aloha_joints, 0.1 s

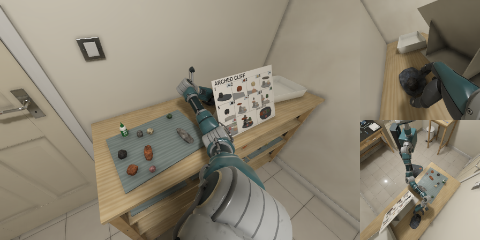R joints 23 52 18 65 -20 -93 133, 373 -799 83, 27 -69 -67, -93 -36 -1, 68, tips 15 5 124, 24 88 126, 6 88 125, -10 40 66, -22 39 60. Torso joints 626. Base. Head -57 41. Camera 98 -77 535, 41 -63 -66, -84 -54 0
[0.397, 0.909, 0.322, 1.133, -0.350, -1.616, 2.315, 0.71, 0.015, 0.005, 0.124, 0.024, 0.088, 0.126, 0.006, 0.088, 0.125, -0.010, 0.040, 0.066, -0.022, 0.039, 0.060, 0.626, 0.000, 0.000, 0.000, -1.000, 0.720]

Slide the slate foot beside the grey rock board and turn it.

[0.446, 0.909, 0.302, 1.029, -0.389, -1.598, 2.376, 0.71, 0.015, 0.005, 0.124, 0.024, 0.088, 0.126, 0.006, 0.088, 0.125, -0.010, 0.040, 0.066, -0.022, 0.039, 0.060, 0.626, 0.000, 0.000, 0.000, -0.998, 0.720]
